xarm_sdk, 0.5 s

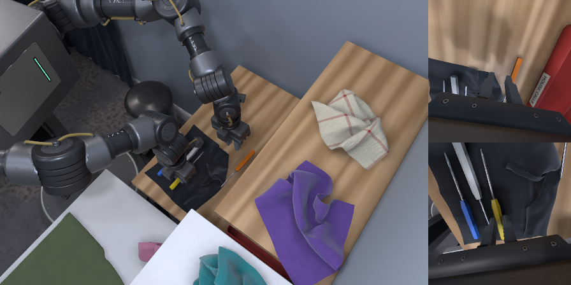R 551 46 822, 0 0 -100, 98 -20 0, 15. L 661 206 862, 13 -2 -99, 96 -23 14, 24. Base. Camera 858 -269 1842, -23 41 -88, 90 44 -3
right.set_servo_cartesian([551.2, 46.3, 821.7, 179.7, -0.1, 78.3])
right.set_gripper_position(114)
left.set_servo_cartesian([660.7, 205.6, 861.6, 172.2, -0.4, 76.8])
left.set_gripper_position(185)
base.move(0.0, 0.0, 0.0)

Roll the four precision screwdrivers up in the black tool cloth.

right.set_servo_cartesian([549.6, 55.7, 817.3, 179.8, 0.0, 77.0])
right.set_gripper_position(69)
left.set_servo_cartesian([660.4, 205.4, 861.7, 172.2, -0.4, 76.8])
base.move(-0.1, 0.0, 0.0)
